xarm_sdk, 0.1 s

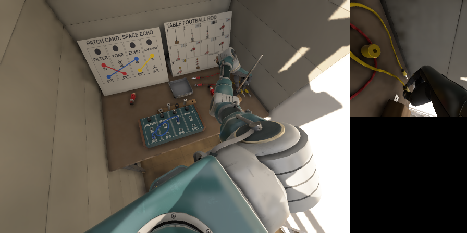R 338 -627 784, -63 18 -76, -25 -97 -3, 1, tips 15 36 124, 16 60 125, 6 45 63, -10 42 56, -22 42 51. Head -30 63. Camera 108 -37 1398, 39 -22 -89, -50 -87 0
arm.set_servo_cartesian([337.7, -627.1, 784.4, -177.8, 40.7, -12.8])
arm.set_gripper_position(10)
arm.move_thumb(15.0, 36.0, 124.1)
arm.move_index(16.5, 59.6, 125.2)
arm.move_middle(6.4, 44.8, 63.0)
arm.move_ring(-10.4, 41.9, 56.3)
arm.move_little(-21.8, 41.5, 51.0)
head.move(-29.9, 62.9)

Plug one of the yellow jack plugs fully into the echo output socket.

arm.set_servo_cartesian([336.3, -626.7, 785.2, -177.8, 40.7, -12.8])
arm.set_gripper_position(4)
arm.move_thumb(16.0, 45.6, 121.1)
arm.move_index(17.7, 50.1, 122.0)
arm.move_middle(6.4, 45.0, 62.8)
arm.move_ring(-10.5, 41.9, 56.6)
arm.move_little(-21.4, 41.6, 50.7)
